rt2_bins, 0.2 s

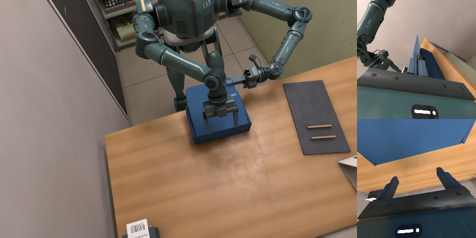R 659 -24 139, 46 2 -89, -1 100 1, 100. L 451 67 122, 1 -100 0, -22 0 -98, 2. Base. Camera 1050 -170 971, -49 -1 -87, 20 97 -13

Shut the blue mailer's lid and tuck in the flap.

0 132 158 108 128 126 128 24 135 128 148 128 156 128 255 128 128 128
